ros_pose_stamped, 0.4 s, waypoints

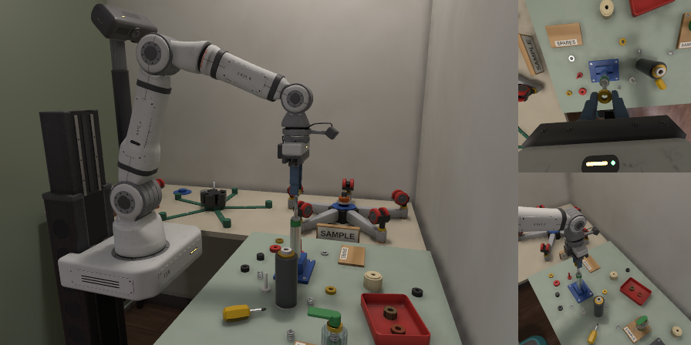R 522 28 229, -1 -1 -100, 0 -100 1, 26. Camera 704 -822 465, -30 93 -22, 95 31 -1
pose: {position: {x: 0.5221, y: 0.0285, z: 0.2294}, orientation: {x: 1.000, y: 0.002, z: -0.003, w: 0.003}}
gripper: {position: 0.0257}

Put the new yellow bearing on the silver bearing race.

pose: {position: {x: 0.5223, y: 0.0285, z: 0.2212}, orientation: {x: 1.000, y: 0.002, z: -0.003, w: 0.003}}
gripper: {position: 0.0000}
